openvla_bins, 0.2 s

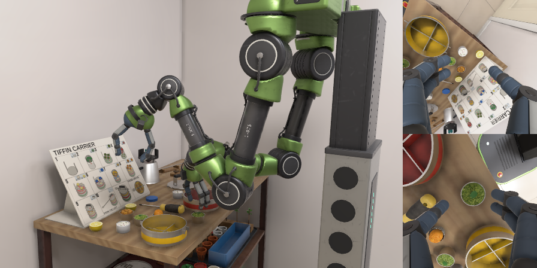R -17 247 1291, 14 95 27, 58 15 -80, 66, tips 0 -42 145, 12 41 147, -12 40 146. L -216 61 1080, -26 94 22, -96 -22 -19, 59, tips 0 39 145, 12 -37 147, -12 -38 146. Base. Camera 1342, 2 -99 -15

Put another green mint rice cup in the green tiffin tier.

128 128 127 128 128 128 133 128 128 128 128 128 128 128 128 128 128 128 128 128 128 128 120 128 128 128 128 128 128 128 128 128 128 128 128
